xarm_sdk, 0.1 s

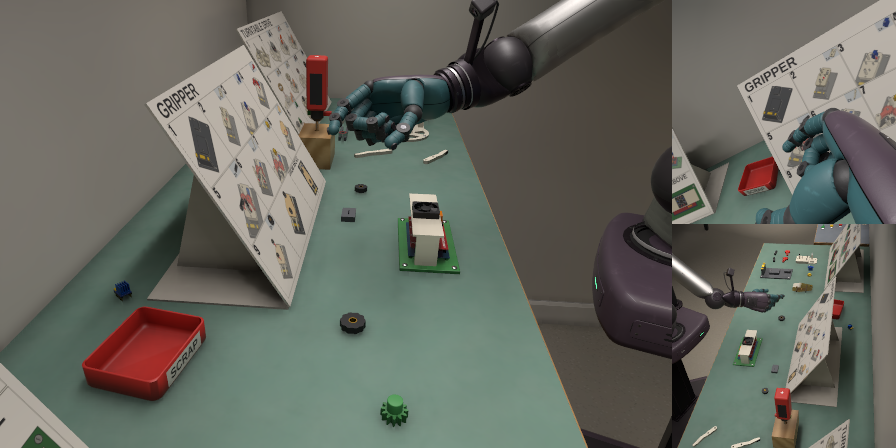R 462 238 1069, 9 92 -38, 100 -8 4, 42, tips 15 8 124, 15 86 125, 6 43 74, -10 40 66, -21 39 59. Base. Camera 237 800 1259, 37 -80 -46, -91 -43 1
arm.set_servo_cartesian([462.0, 238.1, 1068.7, 174.2, -67.8, 90.6])
arm.set_gripper_position(372)
arm.move_thumb(15.1, 7.6, 124.4)
arm.move_index(15.4, 86.0, 125.4)
arm.move_middle(5.9, 43.4, 73.9)
arm.move_ring(-10.2, 40.0, 66.1)
arm.move_little(-21.4, 39.1, 59.4)
base.move(0.0, 0.0, 0.0)

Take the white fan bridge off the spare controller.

arm.set_servo_cartesian([451.3, 174.0, 1044.5, 176.0, -65.3, 93.9])
arm.set_gripper_position(309)
arm.move_thumb(14.8, 12.1, 124.3)
arm.move_index(14.9, 80.5, 125.3)
arm.move_middle(5.9, 43.4, 74.9)
arm.move_ring(-10.2, 40.0, 65.5)
arm.move_little(-20.8, 39.4, 59.3)
